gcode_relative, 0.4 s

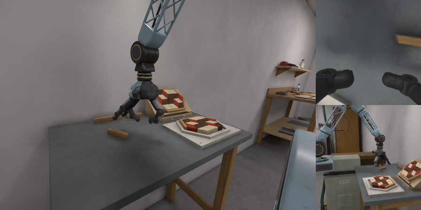R 630 -37 72, -1 -4 -100, 89 46 -2, 41, tips 0 -33 158, 30 124 157, 0 31 160, -30 119 162. Base. Camera 183 343 295, 68 -69 -24, -70 -71 7

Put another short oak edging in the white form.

G91 G1 X21.5 Y29.2 Z-1.4 A0.8 B0.3 C27.6 S41.1
